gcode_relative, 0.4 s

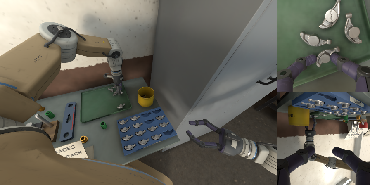R 340 -91 948, 8 98 -18, -100 8 0, 30, tips 0 -24 146, 0 23 146. L 481 353 843, 0 0 -100, 92 38 0, 23, tips 0 20 146, 0 -20 147. Base. Head 25 47. Camera 96 33 1347, 62 29 -73, 42 -91 0

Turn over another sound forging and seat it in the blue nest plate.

T1 G91 G1 X0.0 Y0.0 Z0.0 A0.0 B0.0 C0.0 S31.0
T2 G91 G1 X-0.1 Y-0.9 Z-0.5 A0.0 B0.0 C0.0 S4.9
T2 M100 (thumb) 0.0 -6.0 -1.7
T2 M100 (index) 0.0 7.2 -2.6
